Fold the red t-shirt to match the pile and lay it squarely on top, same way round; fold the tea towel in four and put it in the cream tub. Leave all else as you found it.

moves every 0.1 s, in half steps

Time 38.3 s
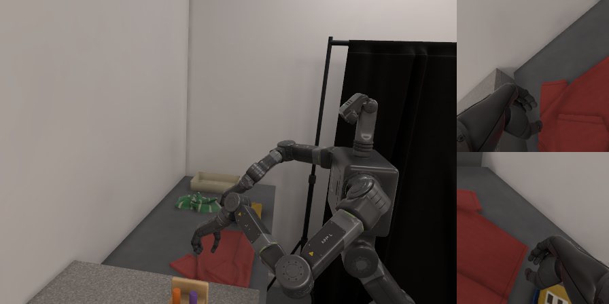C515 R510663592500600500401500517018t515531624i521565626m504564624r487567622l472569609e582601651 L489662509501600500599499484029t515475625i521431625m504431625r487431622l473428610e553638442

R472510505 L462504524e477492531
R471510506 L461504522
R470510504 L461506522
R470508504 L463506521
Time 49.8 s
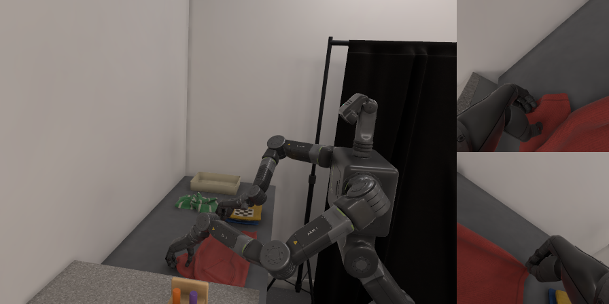C515 R500676594469595510411468531000t513542624i521548625m505551627r487547621l472549609e568595639 L465687522500600500599500484030t515477624i521432625m504432625r487432622l472431609e547640463

L507500497t500496500i500504500m500505500r500505500l500505500
L507502497i500505500m500505500r500505500l500505500
L507502497t500496500i500505500m500505500r500505500l500505500
L509502496t500496500i500505500m500505500r500505500l500505500
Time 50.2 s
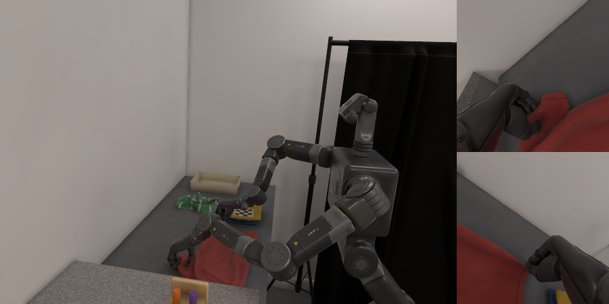C515 R500676594469595510411468531000t513542624i521548625m505551627r487547621l472549609e568595639 L466687522500600500599501484021t515474624i521437625m504438625r487437622l472437609e547641463

Lt500496500i500505500m500505500r500505500l500505500
L508502499t500496500i500505500m500505500r500506500l500505500
L508502499t500496500i500505500m500505500r500506500l500505500
L510502498t500496500i500505500m500505500r500506500l501505500
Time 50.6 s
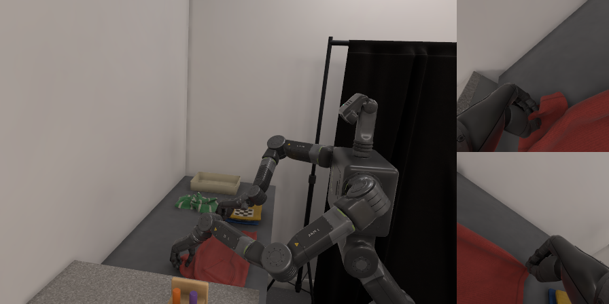C515 R500676594469595510411468531000t513542624i521548625m505551627r487547621l472549609e568595639 L467687522499600500599501484009t515469624i521444625m504445625r487445622l472444609e548641462

Lt500496500i500505500m500505500r500506500l501505500
L506502497t500496500i500505500m500505500r500506500l500505500
Lt500495500i500506499m500505500l500504500
Lt500495500m500504500
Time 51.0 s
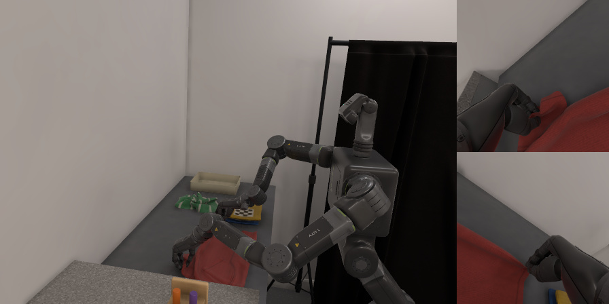C515 R500676594469595510411468531000t513542624i521548625m505551627r487547621l472549609e568595639 L467687522499600500599501484001t515466625i521449626m504450626r487452622l472450609e548641461

Lt500494500
Lt501488497i499507498m500504498
Lt502474490i498515494m501508496
Lt504463481i497522489m501512493
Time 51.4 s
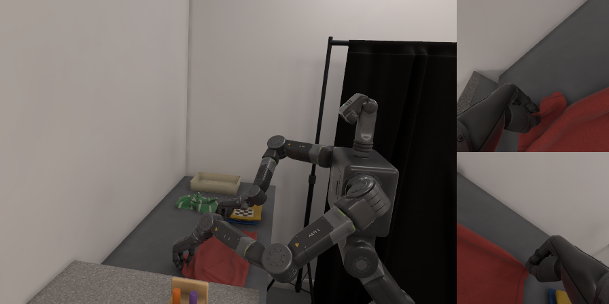C515 R500676594469595510411468531000t513542624i521548625m505551627r487547621l472549609e568595639 L467687522500600500599500484000t515464625i522450626m504452626r487453622l472451609e548641461

Lt505462480
L504502499i495522489
hold
hold
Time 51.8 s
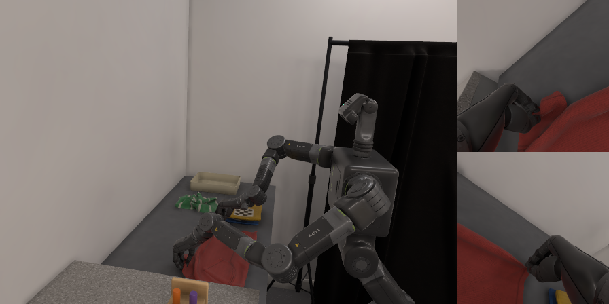C515 R500676594469595510411468531000t513542624i521548625m505551627r487547621l472549609e568595639 L467687522500600500599500484000t516463625i523450626m507452626r487453622l472451609e548641461

L502494498500500502500
L500484498501500504500
L500472498501500506500
L500460498501500508500
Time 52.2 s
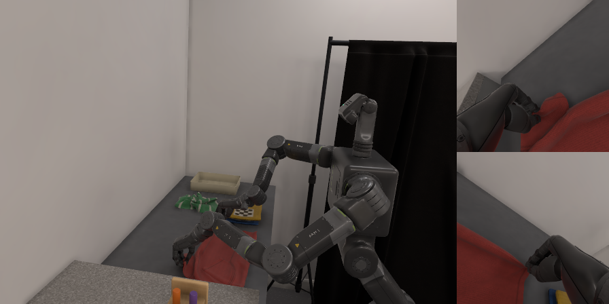C515 R500676594469595510411468531000t513542624i521548625m505551627r487547621l472549609e568595639 L467684521497600500599503484000t516463625i523450626m507451626r487453622l472451609e548641460

L502456498502500510500
L502458498502500512500
L506460497502500512500
L509460494502500512500
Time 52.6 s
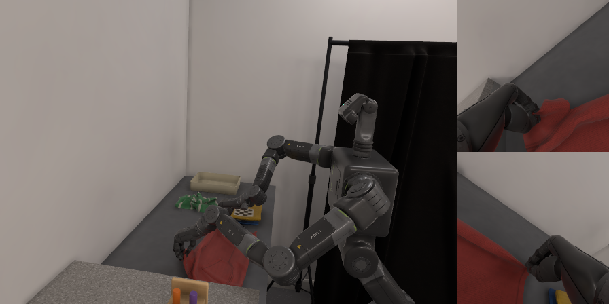C515 R500676594469595510411468531000t513542624i521548625m505551627r487547621l472549609e568595639 L467676521489599502598511484000t516463625i523450626m507451626r487453622l472451609e549641457

L513458493502500512500
L517460493503500514500
L521462492503500514500
L523464494502500512500
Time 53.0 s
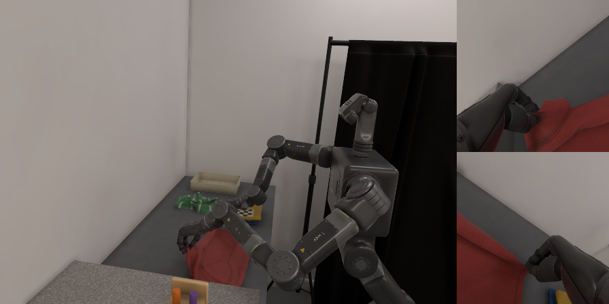C515 R500676594469595510411468531000t513542624i521548625m505551627r487547621l472549609e568595639 L470667520479598503596521484000t516463625i523449626m507451626r487453622l472451609e551641452

L525466493503500514500e509498474
L526470495503500514500
L527474493503500514500
L531476492503502514500
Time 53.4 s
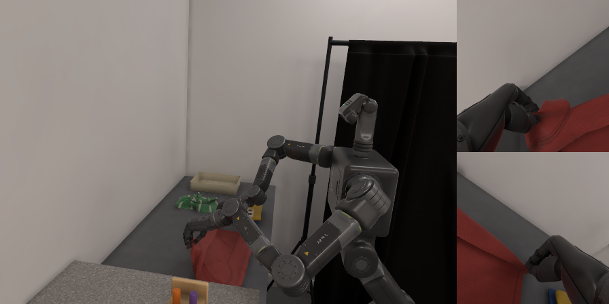C515 R500676594469595510411468531000t513542624i521548625m505551627r487547621l472549609e568595639 L475661519469595505594531485000t516463625i523449626m507451626r487453622l472451609e553642447

L535476491503500514500
L537478491503500514500
L535482491503500514500
L531488494502500512500
